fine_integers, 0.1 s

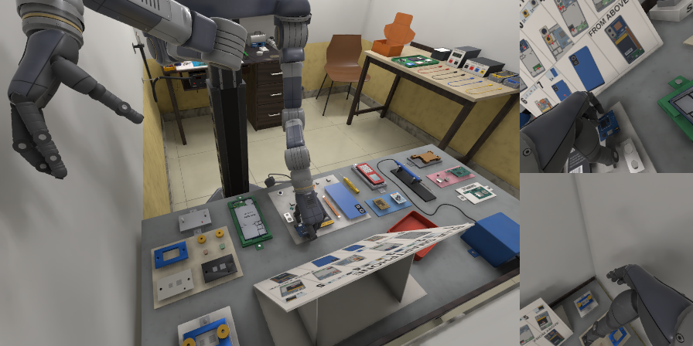R 613 -332 471, 38 43 -82, 58 -80 -15, 96, tips 15 -12 123, 21 106 124, 4 106 125, -13 107 122, -28 104 102. L 582 63 10, 2 0 -100, -100 -3 -2, 30, tips 16 -16 107, 16 -78 108, 6 -43 74, -10 -40 66, -21 -39 60. Base. Camera 933 -218 654, -69 25 -68, 34 94 1
61330,-33191,47109,-26083,-7869,-7314,9600,1494,-1204,12306,2112,10566,12423,395,10634,12532,-1255,10670,12162,-2815,10437,10222,58169,6323,970,-22416,21790,-254,2966,1568,-1579,10741,1607,-7758,10770,642,-4333,7409,-977,-4006,6594,-2142,-3917,5953,0,0,0

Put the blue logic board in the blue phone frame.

61308,-33191,47113,-26087,-7872,-7312,9600,1492,-1200,12307,2112,10562,12425,393,10631,12533,-1256,10666,12164,-2815,10434,10224,58183,6326,755,-22411,21780,-251,2981,1478,-1613,10715,1596,-7747,10811,643,-4334,7420,-981,-3999,6597,-2121,-3919,5957,6,-5,-1
